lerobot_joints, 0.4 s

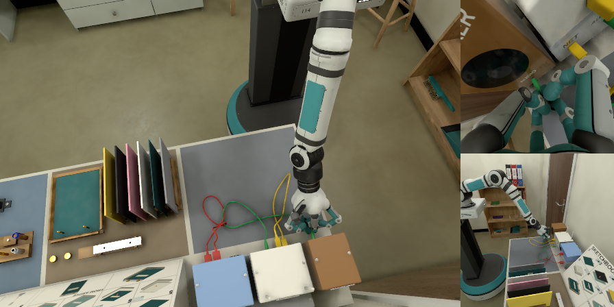R joints 18 64 86 132 17 40, 775 -168 48, 69 1 -73, -73 11 -68, 17, tips 0 21 117, 26 -8 108, 9 9 148, -9 12 149, -26 -8 108. Torso joints 733. Base. Camera 867 -400 927, -40 4 -91, 19 98 -4
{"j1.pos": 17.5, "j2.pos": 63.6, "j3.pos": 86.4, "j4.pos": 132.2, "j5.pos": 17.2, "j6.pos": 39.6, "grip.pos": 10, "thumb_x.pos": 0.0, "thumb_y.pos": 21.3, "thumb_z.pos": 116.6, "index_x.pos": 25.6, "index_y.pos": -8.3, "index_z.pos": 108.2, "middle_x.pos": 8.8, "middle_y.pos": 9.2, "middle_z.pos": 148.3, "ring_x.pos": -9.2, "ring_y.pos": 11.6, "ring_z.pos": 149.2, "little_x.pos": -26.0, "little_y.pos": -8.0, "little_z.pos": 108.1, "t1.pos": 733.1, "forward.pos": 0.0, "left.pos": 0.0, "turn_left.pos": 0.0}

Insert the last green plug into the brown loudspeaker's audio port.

{"j1.pos": 17.3, "j2.pos": 64.3, "j3.pos": 84.7, "j4.pos": 131.3, "j5.pos": 17.0, "j6.pos": 40.8, "grip.pos": 2, "thumb_x.pos": 0.0, "thumb_y.pos": 21.3, "thumb_z.pos": 116.5, "index_x.pos": 25.8, "index_y.pos": -8.2, "index_z.pos": 108.6, "middle_x.pos": -1.5, "middle_y.pos": 4.7, "middle_z.pos": 143.7, "ring_x.pos": -0.4, "ring_y.pos": 4.8, "ring_z.pos": 144.1, "little_x.pos": -26.1, "little_y.pos": -8.0, "little_z.pos": 108.0, "t1.pos": 733.1, "forward.pos": 0.1, "left.pos": 0.0, "turn_left.pos": 0.0}
